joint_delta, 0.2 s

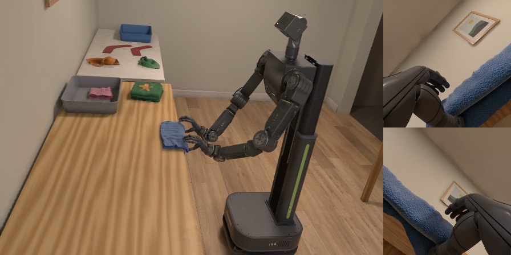R joints 22 13 -62 49 -112 -76 149, 569 -124 2, 99 -1 -14, 14 0 99, 62, tips 12 2 105, 18 76 105, 3 77 105, -11 77 102, -23 75 91. L joints 25 16 -70 58 -100 -72 139, 571 93 7, 97 -1 -24, -24 0 -97, 55, tips 12 -6 104, 18 -73 105, 4 -73 105, -11 -74 102, -24 -76 91. Torso joints 743. Base. Camera 847 1742 964, -16 -88 -46, -99 13 10

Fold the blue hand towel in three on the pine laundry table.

R479523522566499532466493t500506500i500496500m501498500r500494500l499497500 L494515509539506515474501t500499500i500501500m500500500r500501500l500501500 B500500500
